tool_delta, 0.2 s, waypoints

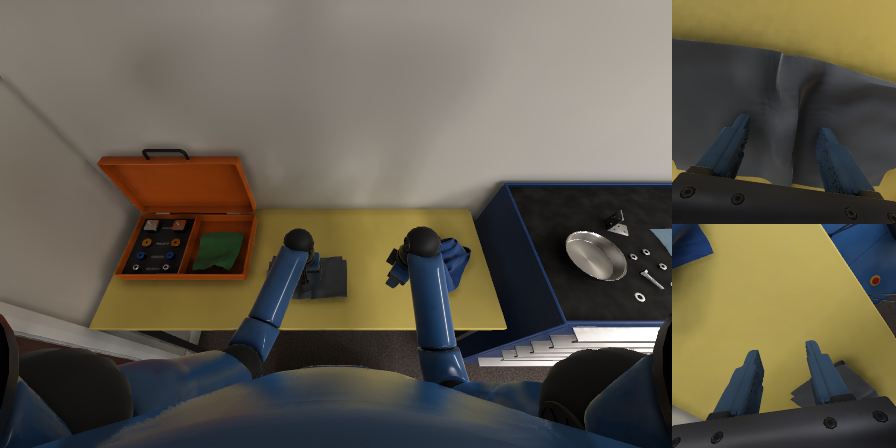R 174 769 311, -8 100 5, -54 0 -84, 46. L -97 864 352, 0 100 0, -100 0 0, 70. Base. Head 0 57. Camera 887, 0 84 54, 100 0 0

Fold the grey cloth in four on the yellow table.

R500500500 L500500502500500500500 B500500500
